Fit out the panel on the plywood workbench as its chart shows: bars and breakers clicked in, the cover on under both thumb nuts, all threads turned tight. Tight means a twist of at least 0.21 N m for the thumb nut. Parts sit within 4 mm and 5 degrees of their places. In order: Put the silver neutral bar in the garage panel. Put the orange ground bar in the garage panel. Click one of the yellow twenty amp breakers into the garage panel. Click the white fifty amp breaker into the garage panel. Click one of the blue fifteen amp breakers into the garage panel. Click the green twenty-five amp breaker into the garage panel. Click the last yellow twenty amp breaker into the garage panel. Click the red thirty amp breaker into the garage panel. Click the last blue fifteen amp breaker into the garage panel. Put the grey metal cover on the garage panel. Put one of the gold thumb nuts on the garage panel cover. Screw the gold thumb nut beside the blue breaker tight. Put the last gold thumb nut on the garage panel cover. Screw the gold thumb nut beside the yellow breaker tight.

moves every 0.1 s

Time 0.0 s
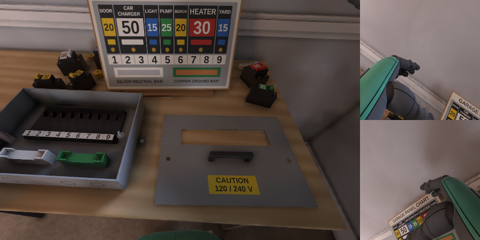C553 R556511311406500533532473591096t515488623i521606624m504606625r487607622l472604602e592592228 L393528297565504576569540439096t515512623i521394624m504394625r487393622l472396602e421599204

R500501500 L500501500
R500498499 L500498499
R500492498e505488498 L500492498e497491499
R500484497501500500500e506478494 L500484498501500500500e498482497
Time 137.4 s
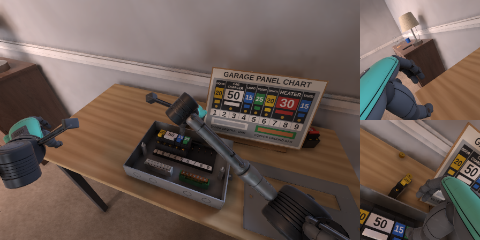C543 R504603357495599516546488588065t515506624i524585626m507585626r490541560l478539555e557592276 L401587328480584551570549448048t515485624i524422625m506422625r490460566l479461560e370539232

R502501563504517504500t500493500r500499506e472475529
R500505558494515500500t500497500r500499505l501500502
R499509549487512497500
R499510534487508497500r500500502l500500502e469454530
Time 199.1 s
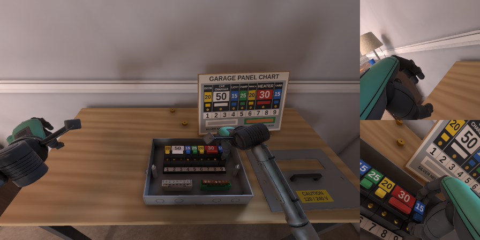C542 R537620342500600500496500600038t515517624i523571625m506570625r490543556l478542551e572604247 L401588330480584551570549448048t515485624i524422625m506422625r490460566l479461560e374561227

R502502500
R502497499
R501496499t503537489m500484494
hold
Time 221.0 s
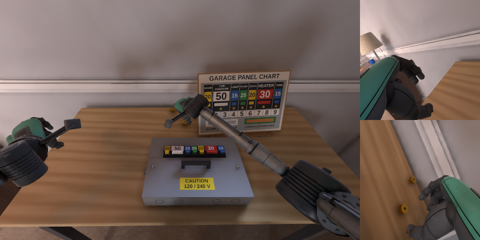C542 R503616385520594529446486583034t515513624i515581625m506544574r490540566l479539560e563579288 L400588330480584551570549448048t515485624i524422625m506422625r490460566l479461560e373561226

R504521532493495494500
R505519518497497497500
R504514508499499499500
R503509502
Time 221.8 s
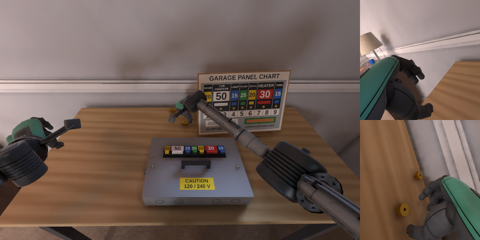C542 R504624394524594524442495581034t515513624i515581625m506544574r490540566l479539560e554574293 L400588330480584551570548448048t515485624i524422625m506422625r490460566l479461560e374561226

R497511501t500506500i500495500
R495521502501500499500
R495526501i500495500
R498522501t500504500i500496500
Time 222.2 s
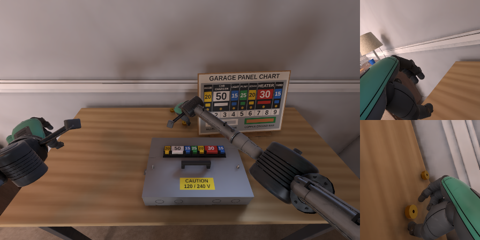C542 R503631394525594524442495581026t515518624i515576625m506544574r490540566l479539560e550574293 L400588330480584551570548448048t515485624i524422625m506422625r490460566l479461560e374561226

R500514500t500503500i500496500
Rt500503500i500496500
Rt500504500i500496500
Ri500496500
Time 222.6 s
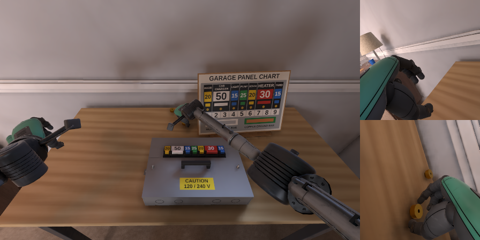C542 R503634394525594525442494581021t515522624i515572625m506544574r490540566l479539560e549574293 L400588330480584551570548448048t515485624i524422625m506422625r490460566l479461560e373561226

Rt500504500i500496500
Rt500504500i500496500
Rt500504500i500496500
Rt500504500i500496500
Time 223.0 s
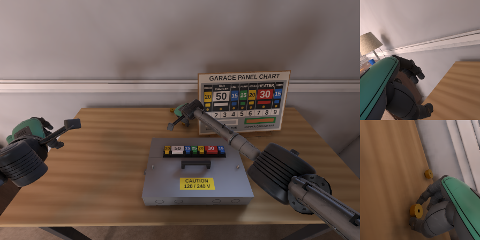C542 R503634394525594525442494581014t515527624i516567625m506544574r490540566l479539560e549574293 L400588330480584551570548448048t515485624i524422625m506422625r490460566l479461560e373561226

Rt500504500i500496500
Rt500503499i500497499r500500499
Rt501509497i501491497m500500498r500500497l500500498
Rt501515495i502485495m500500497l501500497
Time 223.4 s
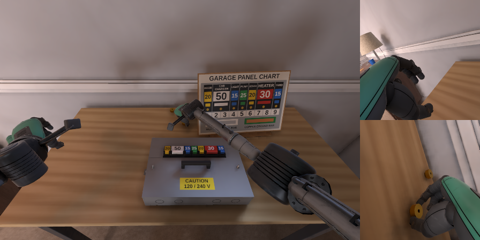C542 R503634394525594525442494581012t515528624i516565625m506544574r490540565l478539559e549574293 L400588330480584551570548448048t515485624i524422625m506422625r490460566l479461560e373561226

Rt501516495i502485495m500500497r500500497
Rm500500497r500500497l501501497
Rm500500497r500500497
Rm500500497r500500497l500500498
Rt502515496m500500497r500501497l500500498
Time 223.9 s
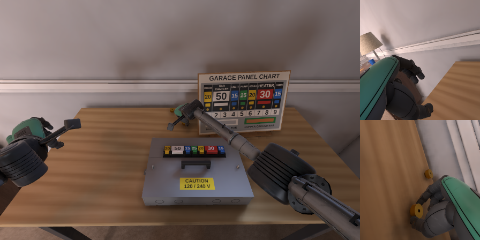C542 R503634394525594525442494581010t515529624i516565625m506544568r490540560l479540555e549574293 L400588330480584551570548448048t515485624i524422625m506422625r490460566l479461560e373561226

hold
R500498500m500500497r500501497l500501498
R500493500
R501486494501498500500m500500497r500501498l500501498
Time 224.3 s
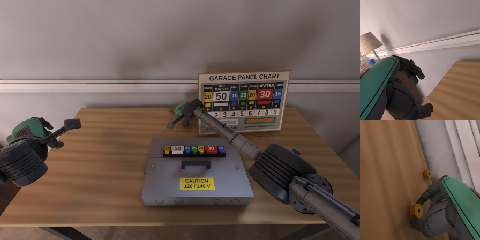C542 R503632394525594525442494581010t515529624i516565625m506544565r490541557l478541552e550574293 L400588330480584551570548448048t515485624i524422625m506422625r490460566l479461560e373561226

R501480483503493499500
R506477468504488498500
R513476455505483497500m500501499r499501499l500501499e562513479
R521475449505481497500e568506476
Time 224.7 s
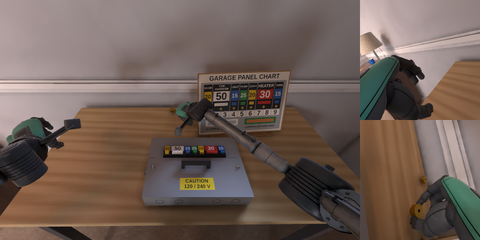C542 R506622382523591535428491569011t515529624i516565625m506544563r490542556l478542551e566580287 L400588330480584551570548448048t515485624i524422625m506422625r490460566l479461560e374561225

R529476449503480498500
R534477451501481499500
R537479453499482500500
R537481452498482500500
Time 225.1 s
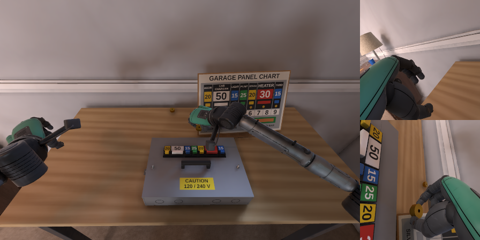C542 R519612363513590542413490548011t515529624i516565625m506545563r489543556l478542551e592577276 L400588330480584551570548448048t515485624i524422625m506422625r490460566l479461560e373560225

R538484452497482499500
R538487451496483499500
R538490451496483499500
R538491451496483500500
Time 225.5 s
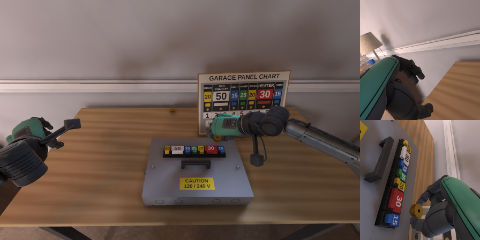C542 R534607343505591541404493527011t515529624i516565625m506545563r489543556l478542551e612564262 L400588330480584551570548448048t515485624i524422625m506422625r490460566l479461560e373560226

R539493451495483499500
R537494456495484499500
R531496462495486500500
R523500472496490500500
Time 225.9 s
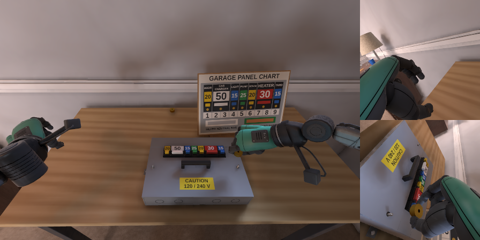C542 R546604328498593537401494508011t515529624i516565625m506545563r489543556l478542551e623546248 L400587330480584551570549448048t515485624i524422625m506422625r490460566l479461560e373561226

R514506484497494500500
R506508494
R502506499499499500500t503516495r500501500
hold
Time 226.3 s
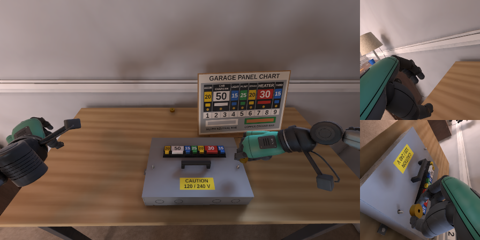C542 R549606323496594534400495503011t515529624i516565625m506545563r490543556l478542551e624541245 L400588330480584551570548448048t515485624i524422625m506422625r490460566l479461560e373560225

hold
hold
R499505501
R498509502
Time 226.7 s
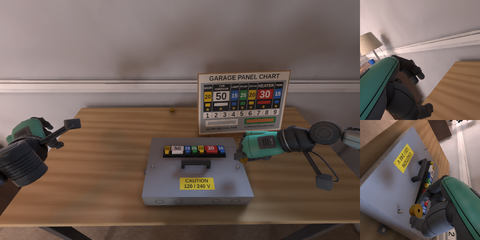C542 R549607324496594534400495503011t516529624i516565625m506545563r490543556l478542551e624542245 L400587330480584551570549448048t515485624i524422625m506422625r490460566l479461560e373561226

R498512503501500499500
R498513503
R498513502
R499512500
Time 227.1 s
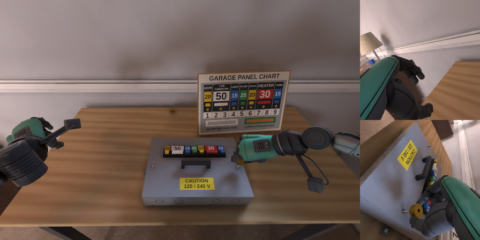C542 R548612325497594535400496503011t516529624i516565625m506545563r490543556l478542551e624545246 L400587330480584551570548448048t515485624i524422625m506422625r490460566l479461560e373561226

R500507500
hold
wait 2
R501502500
R501504500
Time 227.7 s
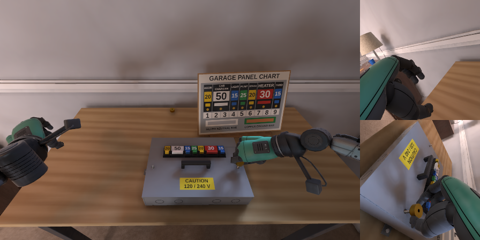C542 R548613325497594535400496503011t516529624i516565625m506545563r490543556l478542551e623546247 L400587330480584551570548448048t515485624i524422625m506422625r490460566l479461560e373561226

R501505500
R500505500
R500506500
R500507500
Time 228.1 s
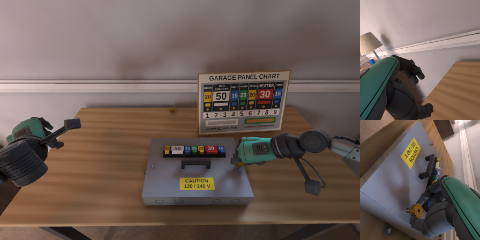C542 R549615325497594535400496503011t516529624i516565625m506545563r490543556l478542551e623547247 L400587330480584551570548448048t515485624i524422625m506422625r490460566l479461560e373561226

R500507500
R500506500
R500505500
R500505501
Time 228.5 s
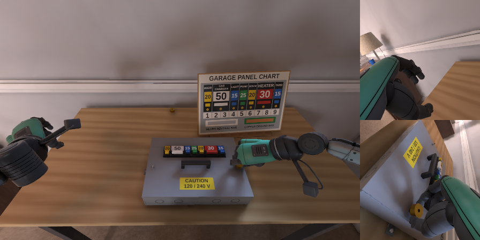C542 R549616325497594535400495503011t516529624i516564624m506545563r490543556l478542551e623548247 L400587330480584551570549448048t515485624i524422625m506422625r490460566l479461560e373561226

R500505501
Rt501516496
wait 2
R500503501t501508498i501493498
R500502501t501500500i500500501
R500501502497500500500t500499500i500501500
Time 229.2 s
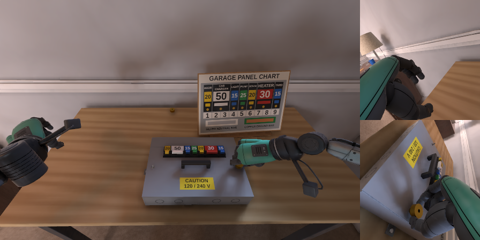C542 R548616325497594535400496503013t516527624i516566625m506545563r490543556l478542551e623548247 L400587330480584551570548448048t515485624i524422625m506422625r490460566l479461560e373561226

R500501502493500499500t500499500i500501500
R500501502488499499500t500498500i500502500
R501501503485499499500t500498500i500503500
R501501503483500499500t500493500i500507500m500499504r500498504l501498503
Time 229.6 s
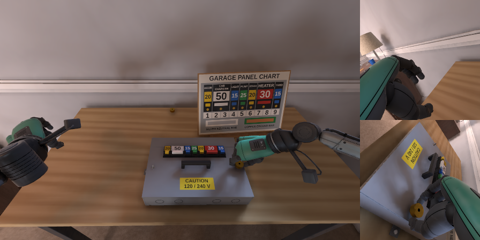C542 R549616325498598519400497503017t516525624i516568625m506545563r490543556l478542551e621553251 L400587330480584551570548448048t515485624i524422625m506422625r490460566l479461560e373561226

R501500503483500498500t499493500m500499506r500499503l500499503
R500500502486499498500i499505500m500500506r500498507l501498506
R500501502490499499500m500500506r500500504l500499503
R500501501494500499500m500500505r500500504
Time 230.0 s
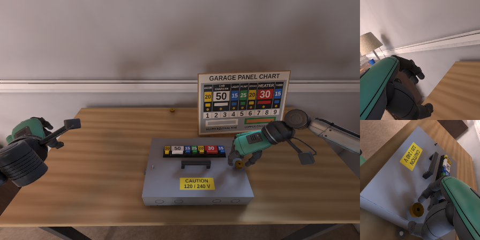C542 R549616325499600501400499502025t515519624i515574625m506544571r490541562l478540556e617558257 L400587330480584551570548448048t515485624i524422625m506422625r490460566l479461560e373561226

Rm500500504r500500502l500500502
Rr500500502
Rm500500501
Rr500499501l501500501
R499501500r500499501l501500501
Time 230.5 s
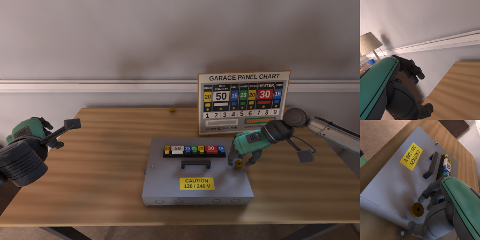C542 R549616325500600500400500502026t515518624i515575625m506544574r490541565l478540558e617559258 L400587330480584551570548448048t515485624i524422625m506422625r490460566l479461560e373561226

R497501499
R494501499r500500501l500500501
R491501500
R489501498
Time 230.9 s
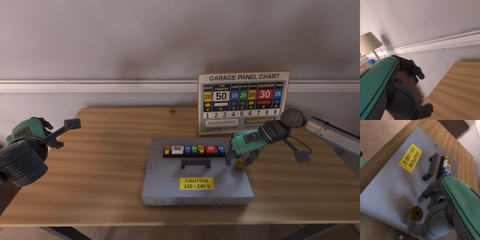C542 R546616325500600500400500502026t515518624i515575625m506544574r490540566l478539559e616560258 L400587330480584551570548448048t515485624i524422625m506422625r490460566l479461560e373561226

R489501493
R488501490
R487501490t501505500
R485501495t501508500
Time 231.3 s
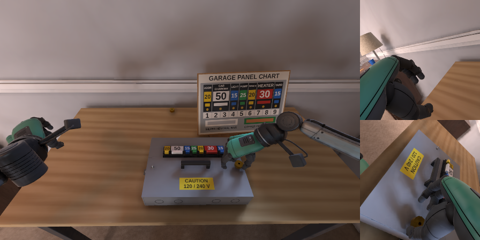C542 R542616322500600500400500502034t515510624i515575625m506544574r490541566l478540559e616560258 L400587330480584551570549448048t515485624i524422625m506422625r490460566l479461560e373561226

R485501501t501511500
R486501507t499513500e494503510
R490501512t496514499
R496501515t493511499
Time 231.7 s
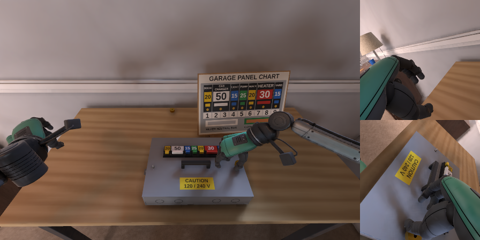C542 R538616324500600499400500503021t522523624i515575625m506544574r490541566l478540559e614562262 L400588330480584551570549448048t515485624i524422625m506422625r490460566l479461560e374561226

R501501516t490507499
R507502514t491500499
R511502510t493495500
R513501504t498493500
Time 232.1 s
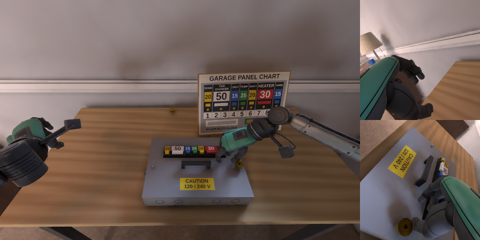C542 R540616328500600500400500502018t511526623i515575625m506544574r490541566l478540559e612563263 L400588330480584551570548448048t515485624i524422625m506422625r490460566l479461560e373561225

R513501499t500491501
R511501494t502493501
R508501489t504493501
R504501486t506494501
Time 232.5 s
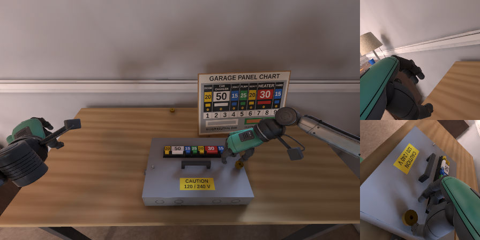C542 R544616326500600500400500502027t508517624i515575625m506544574r490541566l478540559e614561260 L400588330480584551570548448048t515485624i524422625m506422625r490460566l479461560e374561225

R499502484t508496501
R493502486t509500501
R488501489t508504500
R486501495t506507500
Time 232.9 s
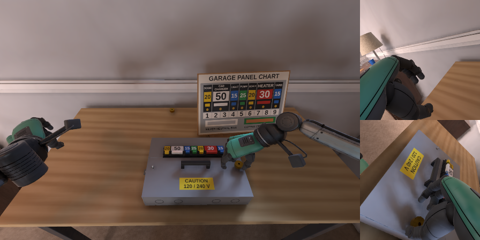C542 R542616322500600500400500502034t517510625i515575625m506544574r490541566l478540559e616560259 L400588330480584551570549448048t515485624i524422625m506422625r490460566l479461560e373561226

R485501500t503510500
R487501506t500511500
R490500511t497511499
R495500515t494509499
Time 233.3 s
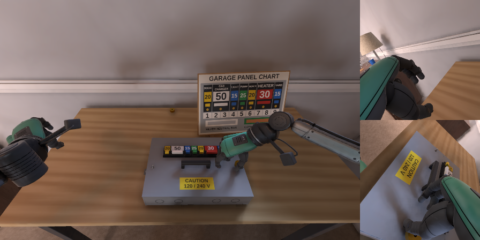C542 R538617323500600499400500503025t524519625i515575625m506544574r490541566l478540559e614562261 L400588330480584551570549448048t515485624i524422625m506422625r490460566l479461560e373561226

R501501516t492505499
R506502514t489500500
R511502511t490495500
R514502506t491491501
